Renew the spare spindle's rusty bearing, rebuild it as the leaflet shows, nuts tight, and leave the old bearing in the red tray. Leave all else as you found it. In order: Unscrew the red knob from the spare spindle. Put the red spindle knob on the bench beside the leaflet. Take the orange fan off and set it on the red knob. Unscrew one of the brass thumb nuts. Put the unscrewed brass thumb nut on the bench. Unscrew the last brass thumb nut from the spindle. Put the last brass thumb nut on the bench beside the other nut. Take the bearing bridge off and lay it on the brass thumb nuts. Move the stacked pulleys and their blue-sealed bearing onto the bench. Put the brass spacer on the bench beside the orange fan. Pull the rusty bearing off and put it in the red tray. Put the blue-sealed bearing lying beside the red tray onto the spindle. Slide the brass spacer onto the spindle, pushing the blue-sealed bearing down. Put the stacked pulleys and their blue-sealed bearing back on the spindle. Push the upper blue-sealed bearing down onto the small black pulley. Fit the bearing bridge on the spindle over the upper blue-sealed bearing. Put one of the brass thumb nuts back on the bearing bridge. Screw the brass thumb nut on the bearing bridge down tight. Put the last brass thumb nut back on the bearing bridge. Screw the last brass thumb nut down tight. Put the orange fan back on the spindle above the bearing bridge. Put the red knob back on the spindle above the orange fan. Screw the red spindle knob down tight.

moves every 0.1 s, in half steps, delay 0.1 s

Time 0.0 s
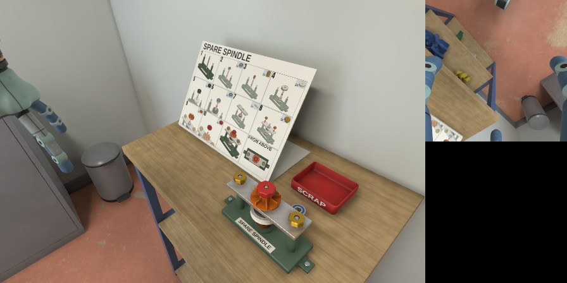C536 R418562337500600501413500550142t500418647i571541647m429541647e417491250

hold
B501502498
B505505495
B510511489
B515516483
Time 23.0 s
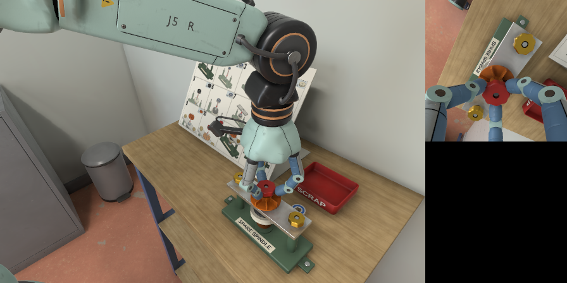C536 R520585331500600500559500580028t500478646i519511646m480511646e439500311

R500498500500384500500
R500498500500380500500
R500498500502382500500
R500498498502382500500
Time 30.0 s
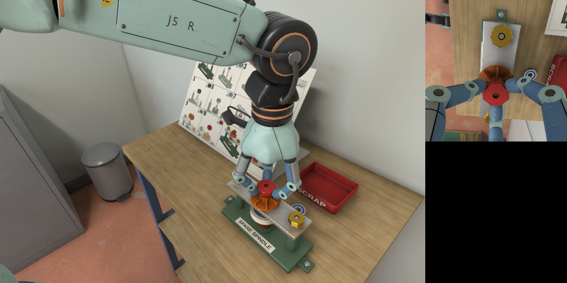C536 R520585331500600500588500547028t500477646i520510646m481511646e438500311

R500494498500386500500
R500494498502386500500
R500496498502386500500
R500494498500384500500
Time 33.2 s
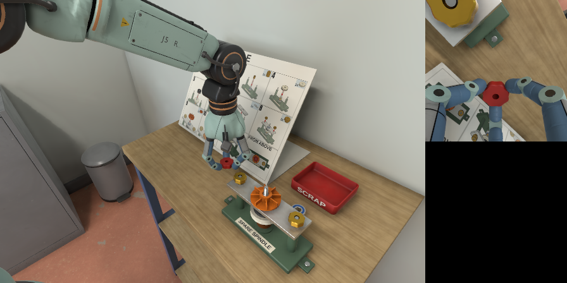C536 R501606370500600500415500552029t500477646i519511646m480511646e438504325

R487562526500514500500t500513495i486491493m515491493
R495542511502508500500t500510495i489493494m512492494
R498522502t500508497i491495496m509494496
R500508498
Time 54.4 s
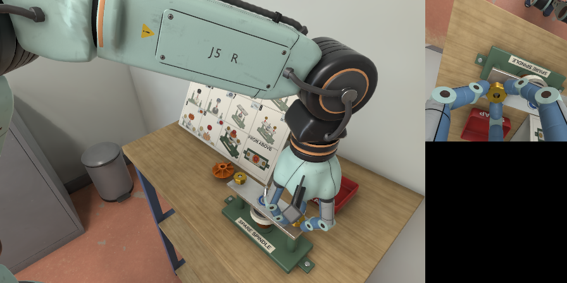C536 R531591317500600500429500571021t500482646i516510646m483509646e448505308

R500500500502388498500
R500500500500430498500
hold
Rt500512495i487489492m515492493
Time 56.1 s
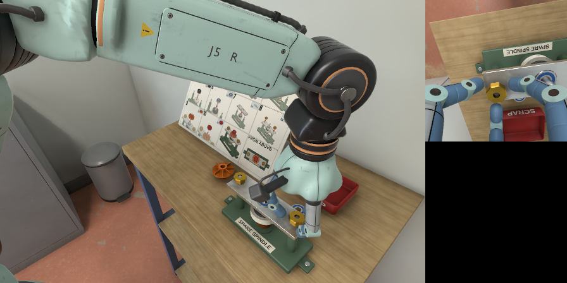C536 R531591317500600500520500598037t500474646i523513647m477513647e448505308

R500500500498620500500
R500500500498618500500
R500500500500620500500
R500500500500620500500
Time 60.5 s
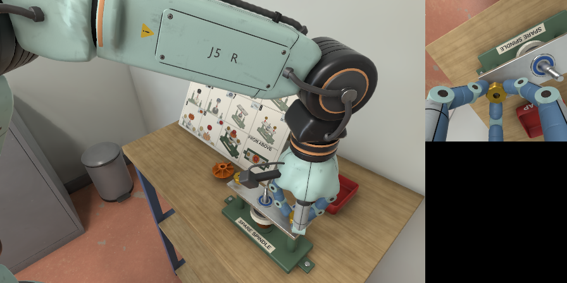C536 R531591317500600501510500599021t500481646i517509646m484509646e448505308

R500498500502378500500
R498498500502380500500
R498498500502382500500
R500498500502382500500
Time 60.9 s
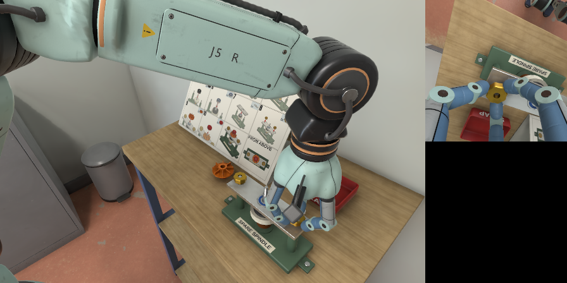C536 R531591317500600500429500570021t500481646i517509646m484509646e448505308

R500498500502390500500
R500498500500432498500
R500498498500474498500
hold
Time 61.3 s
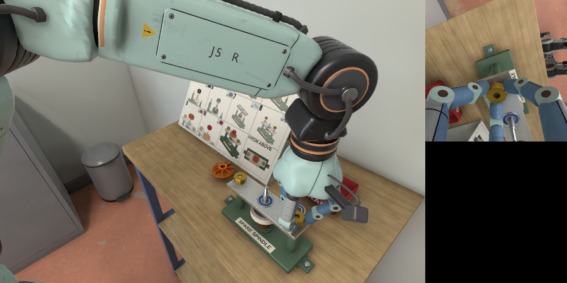C536 R531591317500600500401500514021t500482645i517509646m485509646e448505308

hold
R500498500500508500500t500509496i488492493m512495494
R500500500500522500500t500503499i496497498m504498498
R500500498500560500500t500499500i501501500m499500500
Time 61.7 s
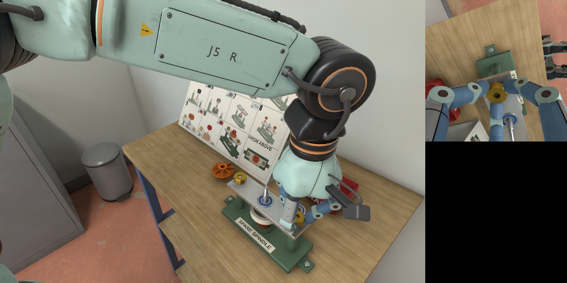C536 R531591317500600500402500518021t500482646i517509646m485510646e448505308

R500498498498596502500t500497500i502502500m497501500
R500500500498612502500t500495500i504503500m495502500
R500500500498614500500t500494500i505504500m494502500
R500500500498616500500i503503500
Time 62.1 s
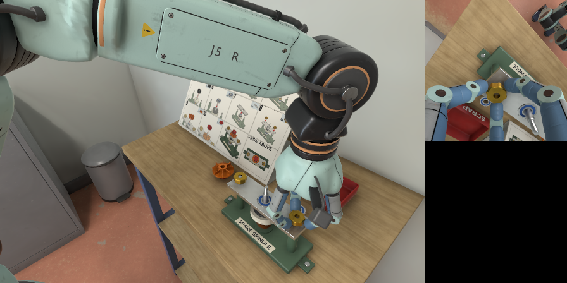C536 R531591317500600500436500577029t500477646i520511646m481512646e448505308

R500500500500616500500
R500500500500618500500
R500500500498616500500
R500500500498614500500
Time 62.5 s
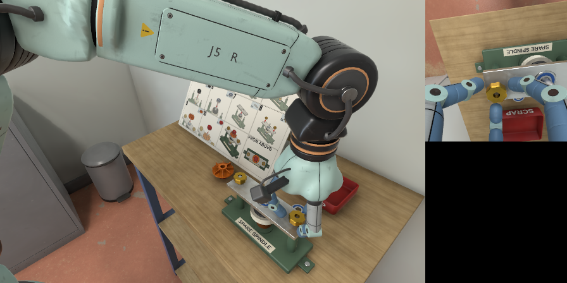C536 R531590317500600500517500599036t500474646i523513646m477513646e448505308

R500500500498616500500
R500500500498618500500
R500500500500616500500
R500500500500616500500
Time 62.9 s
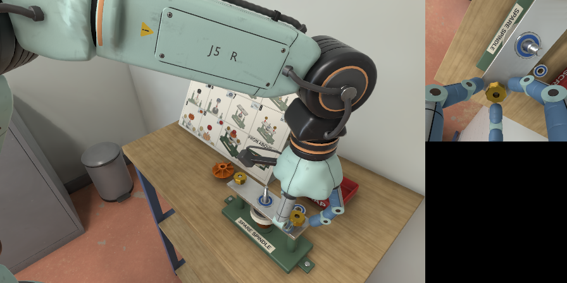C536 R531591317500600500586500551036t500474646i523513646m477513646e448505308

R500500500498614500500
R500500500498616500500
R500500500500608500500
R500500500500568500500
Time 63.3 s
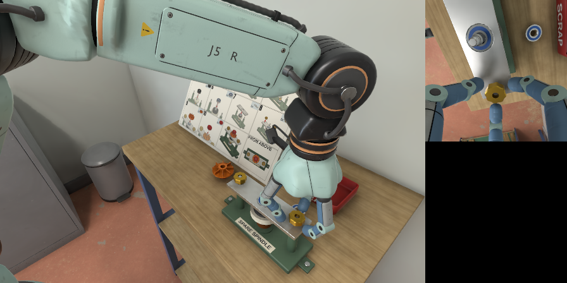C536 R531590317500600500595500469036t500474646i523513646m477513646e448505308

R500500500500526500500
hold
hold
R500500500500490500500t500504500i495497500m504498500
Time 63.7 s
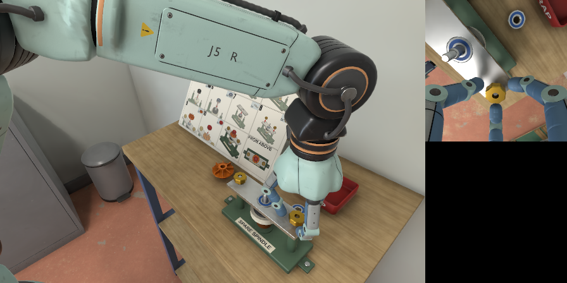C536 R531590317500600500587500450036t500474646i523513646m477513646e448505308

R500500500500476500500t500510500i490494500m510495500
R498500500500442500500t500510500i490494500
R498500500500406500500t500510501i495497500m509495500
R500500500502388500500t500501499i497498498m503499498
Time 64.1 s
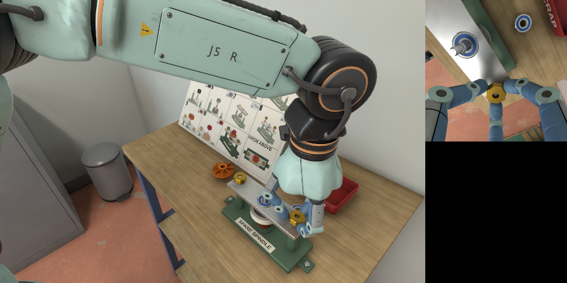C536 R531590317500600500598500479023t500480647i516510648m482510647e448505308

R502500500502384500500t500506496i490493494m510495494
R502500500502384500500t500511493i483489490m517491490
R500498500500384500500t500514493i482488489m518491490
R500498500500384500500
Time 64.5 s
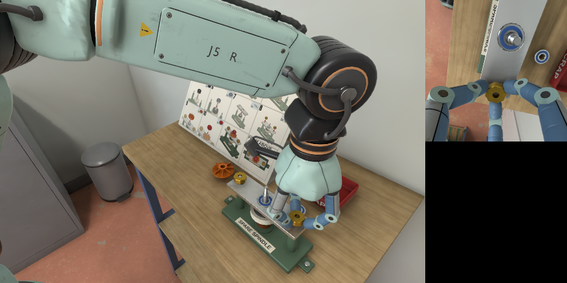C536 R531591317500600500580500561021t500481646i516510647m483508646e448505308

R500496500502384500500t500513494m517493491
R500496500502384500500
R500496500500382500500m518493491
R500496500500382500500
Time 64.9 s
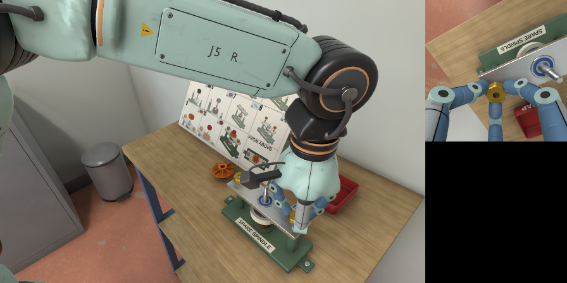C536 R531590317500600500506500600021t500481646i516510647m484508646e448505308

R500496500502384500500
R500498498502384500500
R500498500502386500500
R500498500502386500500
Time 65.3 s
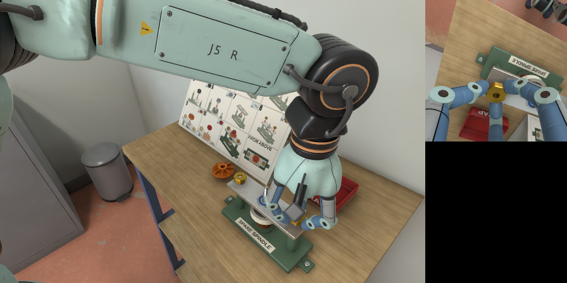C536 R531590317500600500428500569021t500481646i516509647m484509646e448505308

R500500500502392500500
R500500500500430500500
R500500500500474498500
Rt500510495i485490491m515495493
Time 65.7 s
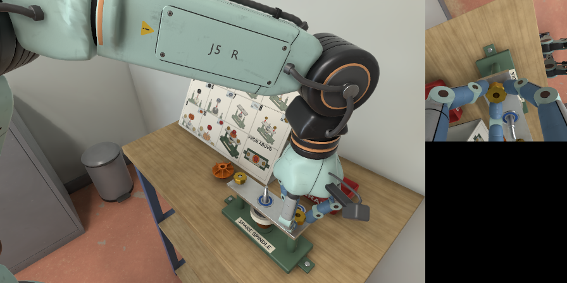C536 R531590317500600500401500514021t500481646i516509647m484509646e448505308

Rt500508496i488491493m512497494
R500496500i487491493
R500482500m511496495
R498468500500506500500
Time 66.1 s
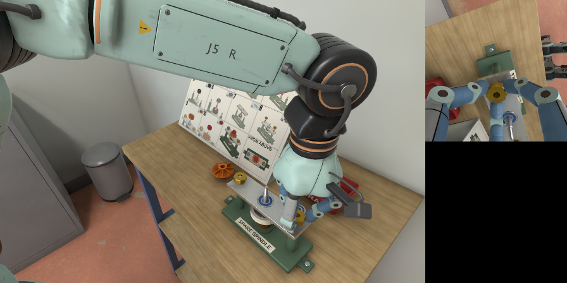C536 R531589317500600500401500513021t500481646i517509647m485510646e447504308

R487460512500528500500
R473462526500552502500t500509496i484492492m511495495
R451472546498564502500t500511495i483491490m513494493
R435486562498566500500t500512494i481490489m515493492
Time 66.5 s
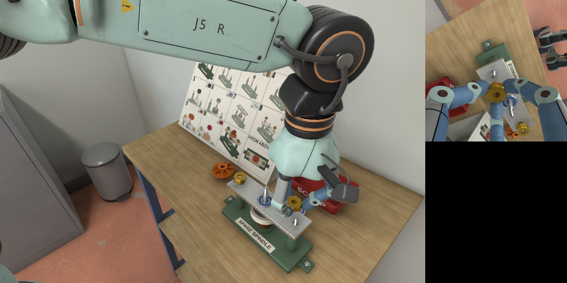C536 R527581321500600500408500539021t500481646i517509647m485510646e442501309

R424496574500568500500i480489489m516492492
R422502574500568500500
R424512572500566502500i481489489
R426522570500566502500
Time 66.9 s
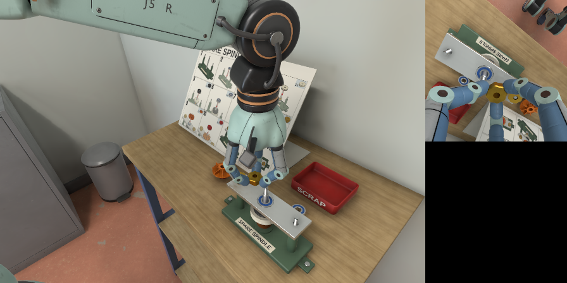C536 R511581336501600500438501578021t500481645i517509647m485509646e430495311

R428528569500568500500
R426534572500568500500
R428536569500568502500
R430536569500568502500
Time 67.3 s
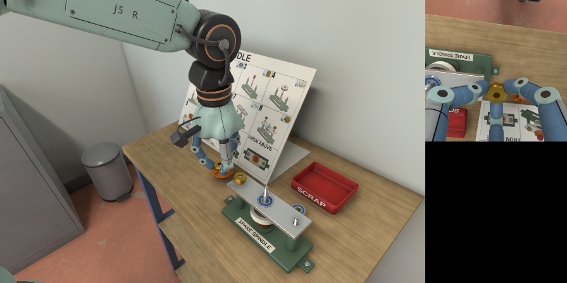C536 R495588352501600500483500599021t500481645i517509647m485509646e424494313

R430536569500568500500
R428536569500568500500
R430536567500566500500
R430538567500566502500
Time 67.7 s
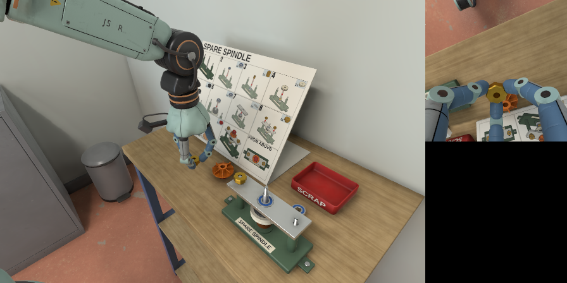C536 R479596367501600499532500595021t500481645i517509647m485509646e422494316

R428538569502568502500
R430536567502568500500
R430538567500568500500
R433540565500564500500
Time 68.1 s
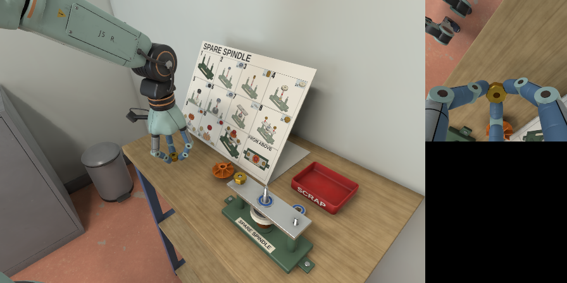C536 R464604382501600500574500567021t500481645i517509647m485509646e421496323

R448544551500556500500
R464544537502544500500
R480536519502526502500
R493524505
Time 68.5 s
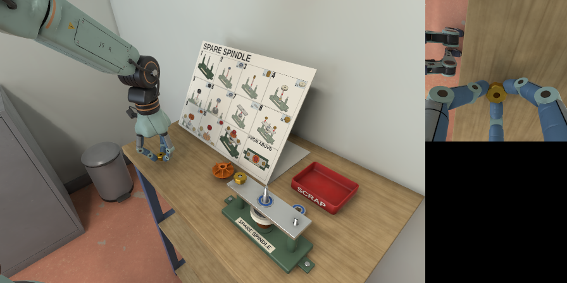C536 R453613392500600500594500535021t500481645i517509647m485509646e422499330

R500512500t501510496i483491491m513494494
Rt501507497i485492492m510496495
Rt501507497
Rt501508497i484492492
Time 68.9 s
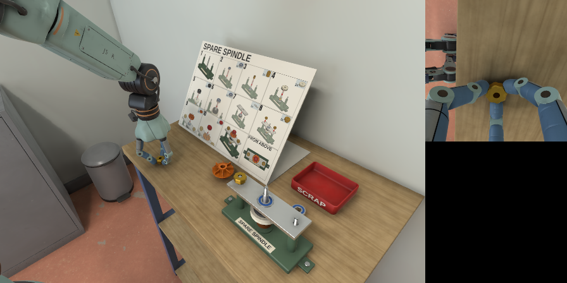C536 R453615392500600500594500534021t500481646i517509647m484509646e423500331

Rt501506498i488494494m508497497
Rt500502499i496498498m503499499
Rt500499500i501500500m499501500
Rt500497500i503501500m498502500
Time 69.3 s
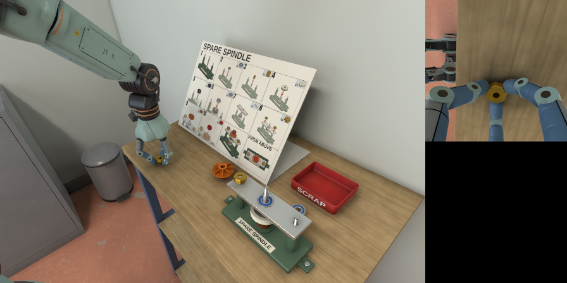C536 R453615392500600500594500534022t500480646i517510647m484509646e423500331

Rt500495500i504502500m496503500
Rt500492500i507505500m493504500
Rt500495500i506504500
Ri504503500
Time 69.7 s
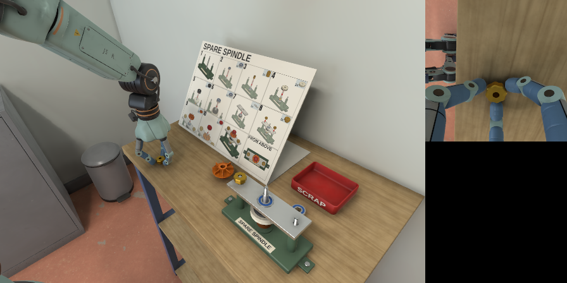C536 R453615392500600500594500534034t500474646i522512647m479513646e423500331

R500496500
R500478500500502500500
R505458495500510500500
R522450479500538500500
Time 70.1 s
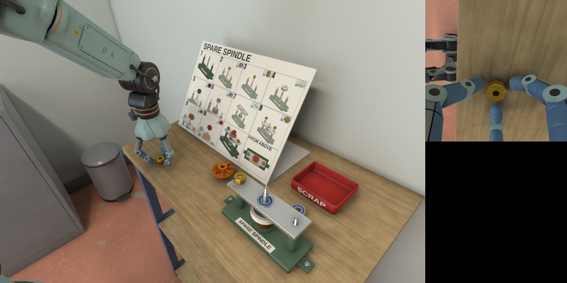C536 R453612392500600500595500532040t500473646i525514647m476514646e422498328

R542450463498568500500
R562456448498584500500
R571462441498586498500
R575466436500584498500t500499500
